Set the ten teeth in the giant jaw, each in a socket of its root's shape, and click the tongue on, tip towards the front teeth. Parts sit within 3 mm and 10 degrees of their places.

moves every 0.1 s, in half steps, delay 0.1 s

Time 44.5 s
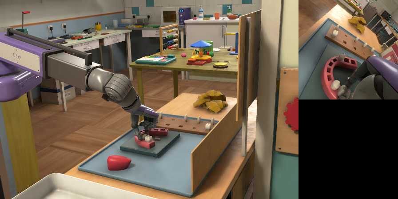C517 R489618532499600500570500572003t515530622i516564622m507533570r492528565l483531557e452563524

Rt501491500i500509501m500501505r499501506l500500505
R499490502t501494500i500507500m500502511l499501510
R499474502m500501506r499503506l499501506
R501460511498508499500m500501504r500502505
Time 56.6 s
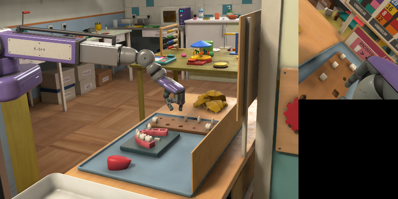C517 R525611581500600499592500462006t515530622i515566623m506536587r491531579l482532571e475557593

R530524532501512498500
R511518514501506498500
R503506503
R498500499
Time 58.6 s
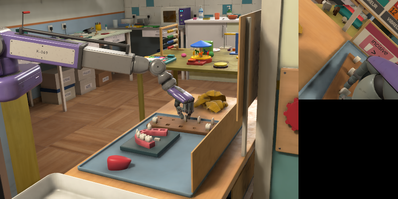C517 R531623587500600500589500455000t515535622i516561622m506536587r491531579l482532571e480568597

hold
Ri500498500
Ri501496499
Ri501495499m500500499
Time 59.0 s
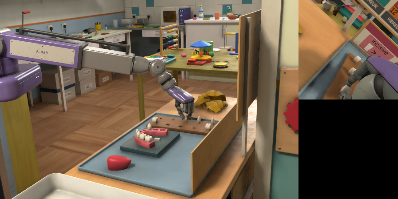C517 R531623587500600500589500455000t515538622i515564622m506536587r491531579l482532571e480568597

Rt499500500i500498500
Rt501505498r500500499l500500499
Rt501511495i500494499m500498496r500499496l501500497
Rt502515493i502488497l502499496
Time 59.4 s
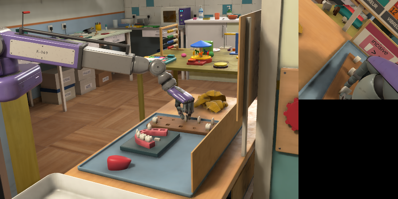C517 R531623587500600500589500455000t515539622i516563622m506536587r491531578l482532570e480568597

Rt501513494m501498496r500499496
Rt501514495i502486496m501498496r500499496l502500496
Rm501498496r500499496l501499496
R498496499m500498496r500499496l501499496
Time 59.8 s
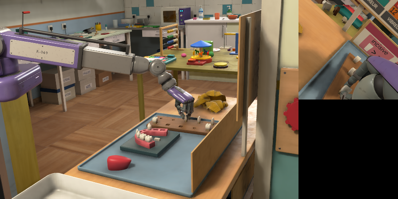C517 R531623587500600500589500455000t516540621i516561622m507535584r492530574l483531566e480568597

R498482499t501515494m500498496r500499496l501499496
R497464497i502488497m500498496r500499496l501500497
R491442492500498500500m500499496r500499496l501500497
R480428484500496500500m500499496r500499496
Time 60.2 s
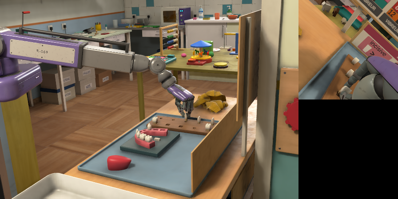C517 R531619587500600500589500455000t515540622i516561622m506534581r492529570l484530560e479563597

R460430467500494500500
R439450448500494500500i502487496m500499496r500500496l500501499
R425472437500494500500
R420488430500494500500m500499496l500501499
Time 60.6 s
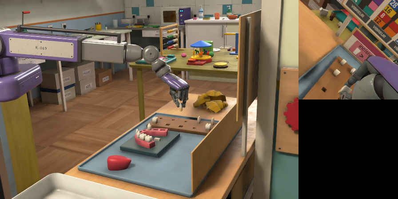C517 R522607579500600500591500459000t515540621i516561622m506534578r492528566l484530558e468554588

R420496430500492500500m501499496r500500497
R418498430502492501500
R419498432499494502500m500499496r500501498
R419498429499494502500m500499496
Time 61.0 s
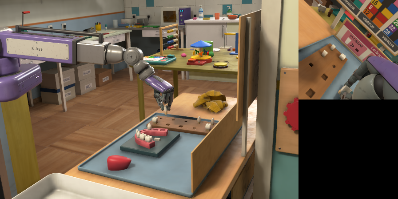C517 R508606567501600500593500463000t515541621i516562622m507533575r492528565l483531557e456553579

R419498429500494500500
R422500431500494500500
R428512439499494502500
R441524449499494502500
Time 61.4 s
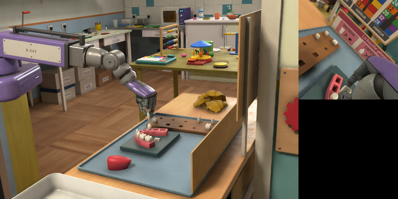C517 R489606551501600500595499468000t515541621i516562622m507532571r492529564l483531557e437553564

R464532468
R486532489
R498522499
hold
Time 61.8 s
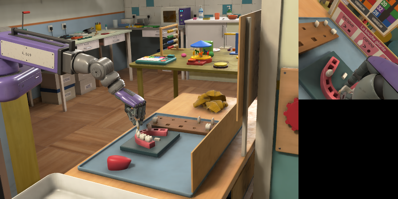C517 R483613546500600500595500470000t515541621i516562622m507532571r492529564l483531557e433558561

hold
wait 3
R499500502
hold
hold
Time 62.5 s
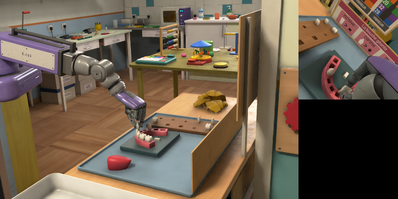C517 R483613546500600500595500470000t515541621i516562622m507532571r492529564l483531557e433558561

Rt503514495m500500498
hold
hold
R500502500
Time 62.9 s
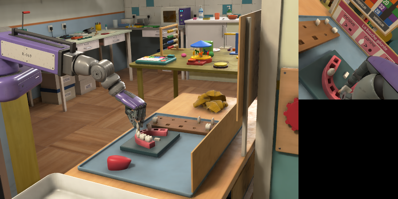C517 R483613546500600500595500470000t516541622i516562622m507532570r492529564l483531557e433558561

R499504502500498500500
R499508502
R497508500
R498508499
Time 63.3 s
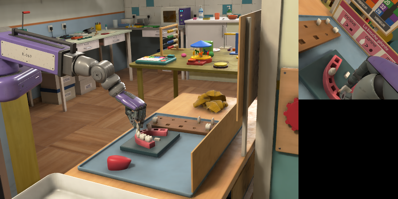C517 R483615546500600500596500471000t516541622i516562622m507533570r492529564l483531557e433560561

R498506499
R500498500
R500498500
hold
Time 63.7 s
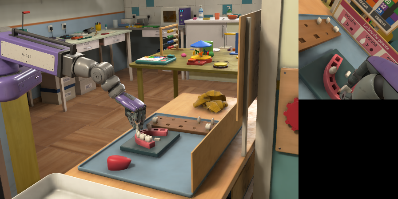C517 R483615546500600500596500471000t516541622i516562622m507533570r492529564l483531557e433560561

Rt501514494
hold
hold
hold
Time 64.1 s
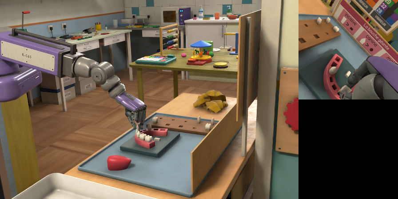C517 R483615546500600500596500471000t516541622i516562622m507533570r492529564l483531557e433560561

hold
R500496500
R498494499500498500500
R498494499500496500500
R498498499
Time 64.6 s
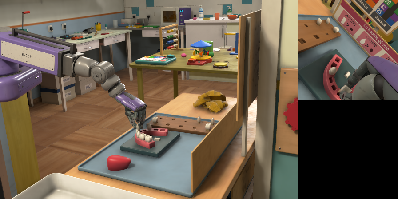C517 R483614546500600500596500472000t516541622i516562622m507533570r492529564l483531557e433559561

R498504499
R497508500
R497508500
R500506500
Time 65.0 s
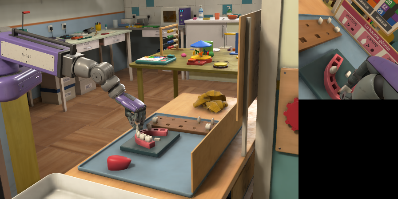C517 R483616546500600500596500472000t516541622i516562622m507533570r492529564l483531557e433560561

R500506500
R500508500
R498508499
R498506499
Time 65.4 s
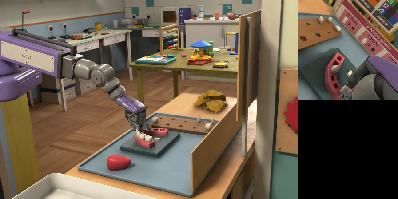C517 R483617546500600500596500472000t516541622i516562622m507533570r492529564l483531557e433562561

hold
hold
R500500500t501512495i502487497
R500502500t500506498i501494499
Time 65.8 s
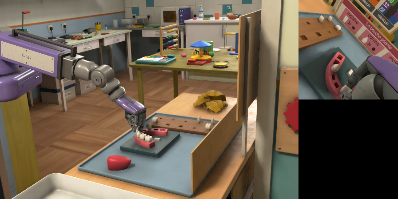C517 R483618546500600500596500472000t516541622i516562622m507533570r492529564l483531557e433562561

Rt500499500i500500499r500500501
Ri500501500r500499500
Rt500499500r500500499
Ri500501500r500500499
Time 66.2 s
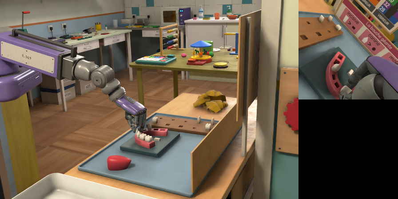C517 R483618546500600500596500472000t516539622i516564622m507532570r493528565l483531557e433562561

Rt500498500i500502500
Rt500494499i500506500m500500503r500500502l500500502
Rt500490500i499508501m500502506r499501506
R498490499t500490500i499507501m500501507l499501507
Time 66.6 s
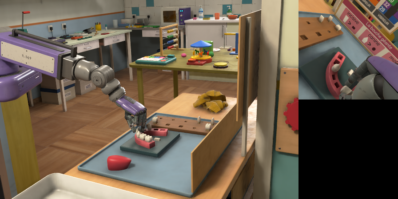C517 R483618546500600500596500472002t516534622i516569623m507533572r492529567l483531558e433562561

R498474499m499502511l500500508
R512460507500502500500m499501506r499502507l500501509
R539454524500504500500i500499500r500501503l500500505
R570462541500506500500t500502500i500493500m500502506r500501505l500502506
